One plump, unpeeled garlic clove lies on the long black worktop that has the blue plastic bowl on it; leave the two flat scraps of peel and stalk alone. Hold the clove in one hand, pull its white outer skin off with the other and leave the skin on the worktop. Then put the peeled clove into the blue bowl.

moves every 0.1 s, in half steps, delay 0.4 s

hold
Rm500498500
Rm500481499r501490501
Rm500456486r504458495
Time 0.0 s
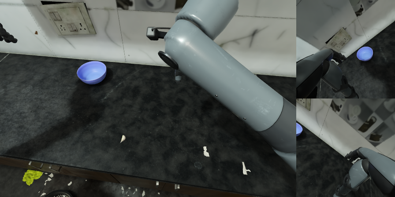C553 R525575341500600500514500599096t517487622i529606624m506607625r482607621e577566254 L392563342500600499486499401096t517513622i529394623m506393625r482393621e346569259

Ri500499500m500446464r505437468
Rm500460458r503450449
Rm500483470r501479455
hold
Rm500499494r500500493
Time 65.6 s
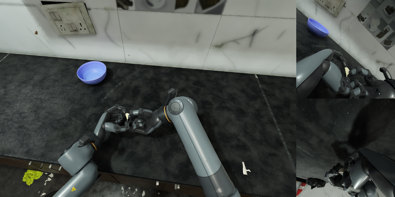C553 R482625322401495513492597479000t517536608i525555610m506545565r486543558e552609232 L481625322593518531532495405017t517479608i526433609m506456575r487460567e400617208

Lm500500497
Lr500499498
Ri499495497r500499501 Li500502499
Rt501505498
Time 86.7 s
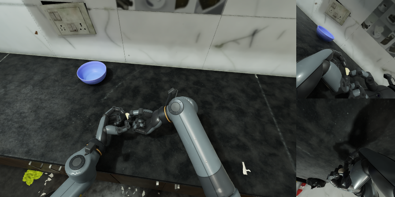C553 R482625322401495513492597479000t517536608i525555609m506545564r486543556e552609232 L481625322587517546547497412013t518474607i526433610m506456570r487459562e401616206

Rm500499502 Lm500500502r500500502
Li500500499m500500504r500500503
Lr500500503
hold
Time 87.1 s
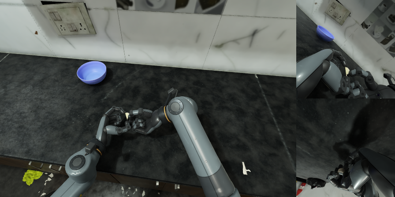C553 R482625322401495513492597479000t517536608i525555609m506545564r486543556e552609232 L481625322587517546547497412017t517477607i526430610m506456570r487459562e401616206

Lm500500501r500500501
hold
hold
hold
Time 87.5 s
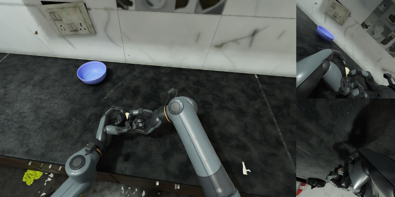C553 R482625322401495513492597479000t517536608i525555609m506544566r487542558e552609232 L481625322587517546547497412019t517478607i526429609m506456574r487459565e401616206

R499498497500506500500
R497496496497512501500
R498496495497514501500
R497498496497514501500
R499498497497508501500
hold
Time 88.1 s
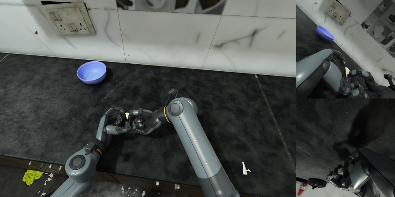C553 R481625322401495516492597478000t518536608i525555609m506544566r487542558e552609231 L481625322587517546547497412019t517478607i526429609m506456574r487459566e401616206

hold
hold
Lt500495500i500505500
hold
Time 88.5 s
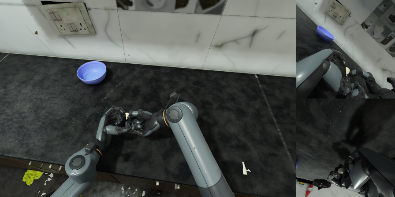C553 R481624321403495523489597477000t518536608i525555609m506544566r487542558e552610227 L481625322587517546547497412019t517478607i526429609m506456574r487459566e401616206

Li500505500
Li500505500
Lt500499500i500505500
Lt500498500i500505500
Lt500497500i500505500
